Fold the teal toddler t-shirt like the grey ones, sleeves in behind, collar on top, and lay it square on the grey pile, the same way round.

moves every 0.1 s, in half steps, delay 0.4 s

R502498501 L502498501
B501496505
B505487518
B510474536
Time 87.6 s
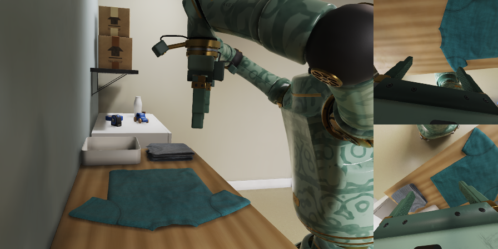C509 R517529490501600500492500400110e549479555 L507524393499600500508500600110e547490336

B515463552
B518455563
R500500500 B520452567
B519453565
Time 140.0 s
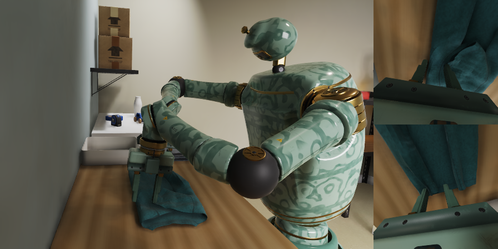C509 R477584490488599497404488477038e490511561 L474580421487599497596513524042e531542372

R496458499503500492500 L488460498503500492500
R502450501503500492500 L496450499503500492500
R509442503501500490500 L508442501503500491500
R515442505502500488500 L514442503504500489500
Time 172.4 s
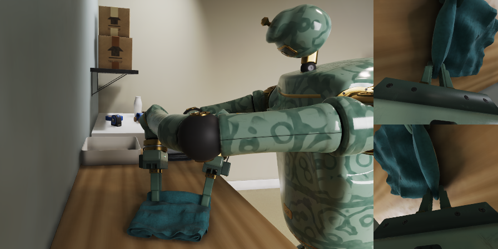C509 R515585423481593468511534593016e509540511 L483583427506593465488466407017e509527380

R501498498
hold
R501500498500500500494 L500500500500502500494
R500500500500500500494 L500500500500502500494
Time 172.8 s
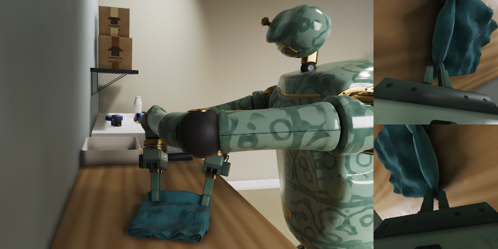C509 R515585422481592465511538592011e510541512 L483583426506592462488462408012e508527380

R502500501 L500500500500500500494
L500500500500500500495
hold
hold
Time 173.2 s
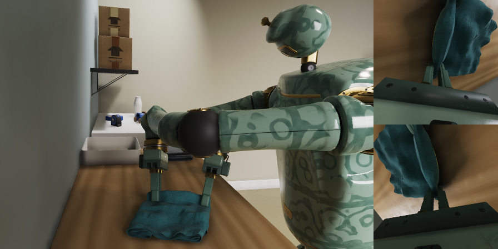C509 R515585422481592465511538592008e510541512 L483583426505592461488462408009e508527380

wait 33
R501492498503500499500 L503492499503500499500
R501484498504500499500 L501484498506500500500
R501476496506500500500 L499476496508500501500
R501470496507500498500 L499470496507500498500
R502466494509500499500 L501464496509500499500e498486480
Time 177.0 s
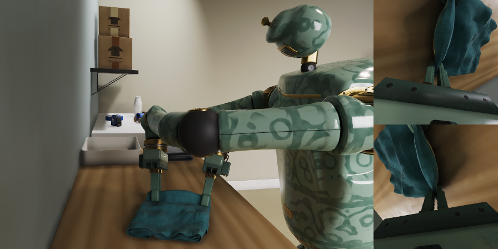C509 R515585422481592465511538592008e509541511 L483583426506592461488462408008e508526380

R502462494511500499500 L500462494509498499500e497486476
R501458492511500499500 L499458489511498499500
R501456490511500499500 L499454489511500499500
R499452489511500497500 L499450489511500497500
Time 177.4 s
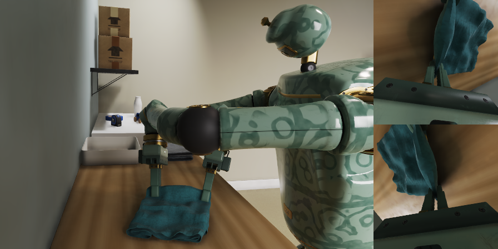C509 R515579422482593469511533594008e507535507 L483578426506594466487467407008e508523376

R500448487513500498500 L500448487513500498500
R501446485515500499500 L498448487513500498500
R501446484515500499500 L499446485513500498500
R503444486513500498500 L499444485513500498500
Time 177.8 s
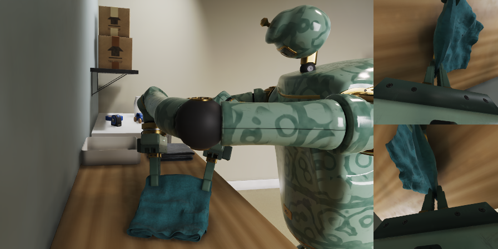C509 R515571420482596476512526596008e504526501 L483569424507596473487474404008e507519370

R501444485513500498500 L499442485515500499500
R501444484515500499500 L499444483515500499500
R501446484515498499500 L499444483515500499500e511464468
R503446486515496499500 L499446483513496498500
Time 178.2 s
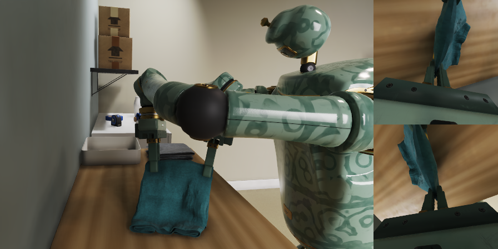C509 R514560417484598486512516598008e504514492 L483558421508598483487484402008e508513364

R501448490515494499500 L497446482513492498500
R501450492513490500500 L498450480515490499500
R499452496513488500500 L498452480515488499500
R503456499513486500500 L499454483513486500500
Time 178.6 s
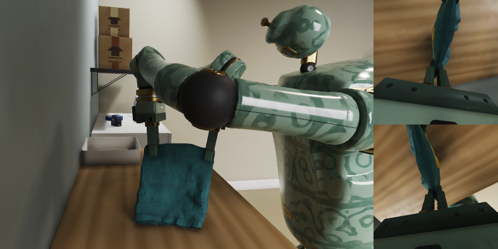C509 R514548413485599496511506599008e506502484 L482546417510599493487494401008e510506357

R502458501513484500500 L499458483511484499500
R501462503508484501500 L499462483506484500500
R499466502502484501500 L499466485502484501500
R501470504500486500500 L500470487500484500500
